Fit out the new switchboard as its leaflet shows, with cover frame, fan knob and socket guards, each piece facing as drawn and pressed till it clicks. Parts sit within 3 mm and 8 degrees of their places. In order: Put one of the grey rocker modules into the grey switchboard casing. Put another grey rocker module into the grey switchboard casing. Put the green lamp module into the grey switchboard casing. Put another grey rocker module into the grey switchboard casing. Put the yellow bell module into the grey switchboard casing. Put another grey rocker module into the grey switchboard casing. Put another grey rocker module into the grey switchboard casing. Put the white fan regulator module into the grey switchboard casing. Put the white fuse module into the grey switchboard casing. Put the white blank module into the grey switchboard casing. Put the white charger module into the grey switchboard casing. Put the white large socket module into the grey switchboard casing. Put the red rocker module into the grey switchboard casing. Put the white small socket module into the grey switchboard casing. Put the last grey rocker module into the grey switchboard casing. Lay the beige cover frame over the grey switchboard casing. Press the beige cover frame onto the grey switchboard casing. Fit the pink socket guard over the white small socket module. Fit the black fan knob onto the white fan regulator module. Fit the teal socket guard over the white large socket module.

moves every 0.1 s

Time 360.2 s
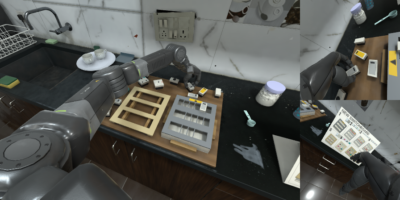C546 R641582223500600500539500592096t515488623i521606624m504606625r487607622l472604602e604578144 L549627401500600500407500464021t515473624i524437625m506438625r490460565l479461559e466579346 E538544

Lt502477492i498510496m499511495l501500497
L499496500500499500500i499511497m500512496r500500497l501500497
L499491500500498500500t502478493m500512495r500500497
L498482498500495500500l500500498
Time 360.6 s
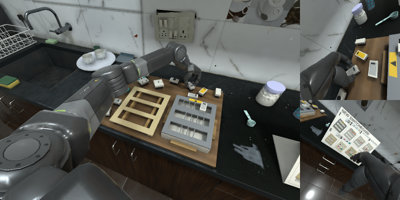C546 R641582223500600500539500592096t515488623i521606624m504606625r487607622l472604602e604578144 L549625401500600500407500462019t515472624i524437625m507438626r491460561l479461555e465578346 E538544

L496471495500489500500r500500497l500500498
L494468490500480500500
L491473486500471500500r500499497l500499498
L490483483500464500500
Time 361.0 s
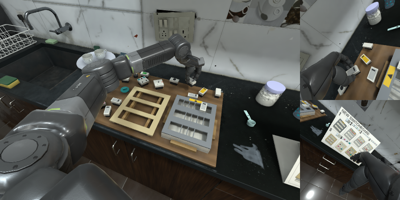C546 R641582223500600500539500592096t515488623i521606624m504606625r487607622l472604602e604578144 L547614396500600500424500435019t515472624i524438625m507438626r491460558l479460553e459574347 E538544

L489492481500458499500
L489498480500455499500r499499499l500499499
L488500480500455500500e510500500
L488500479499455500500
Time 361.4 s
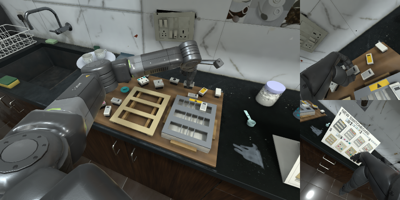C546 R641582223500600500539500592096t515488623i521606624m504606625r487607622l472604602e604578144 L542613388501600501476501403019t515472624i524438625m507438626r490459557l478459552e458574347 E538544

L488500479499455500500r500499499l500499499
L488500479499455501500
L489500479499454501500e532503496
L489501479499456501500e529492498
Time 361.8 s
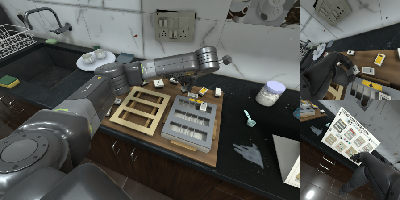C546 R641582223500600500539500592096t515488623i521606624m504606625r487607622l472604602e604578144 L538612379501600501538500407019t515472624i524438625m507438626r490458556l478458551e468576347 E538544

L489501479499457501500e525468502
L489500481499459501500e522451503
L488498483499460501500e521450501
L489500485499464500500e518464498
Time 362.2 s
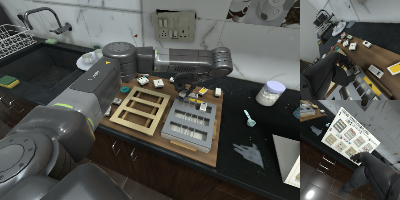C546 R640582223500600500539500592096t515488623i521606624m504606625r487607622l472604602e604577144 L534612372500600502581501442019t515472624i524438625m507438626r490458556l478458551e476560347 E538544

L492503488498472500500e514481497
L495505491498481500500e510490497
L496507495498490500500e506495498
L498505498499495500500e504498499
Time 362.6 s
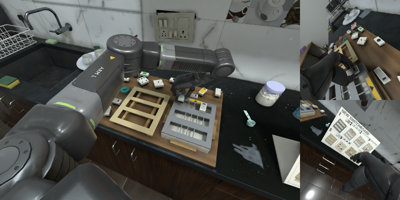C546 R640583223500600500539500592096t515488623i521606624m504606625r487607622l472604602e604578144 L532616369500600501593500463019t515472624i524438625m507438626r490458556l478458551e480555347 E538544

Le502498499
hold
hold
Lt503478493i498511496r500499500
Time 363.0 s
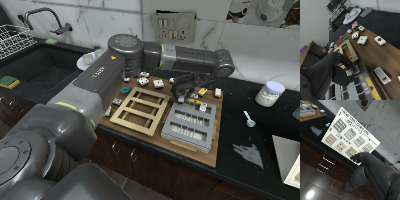C546 R641583223500600500539500592096t515488623i521606624m504606625r487607622l472604602e603578144 L532616368500600500593500464019t515472624i524438625m507438626r490458556l478458551e481555347 E538544

L499500500
L498501500500501500500
L498502499500502500500e499496500
L497504499500502500500e500494500
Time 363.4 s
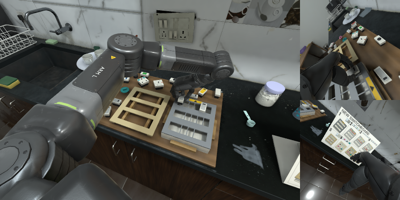C546 R641583223500600500539500592096t515488623i521606624m504606625r487607622l472604602e603578144 L532617368500600500593500462019t516472624i524438625m507438625r490457556l478458551e481555347 E538544

L499504499e502496500
L499505499e503498500
L499505500e503496499
L499502501
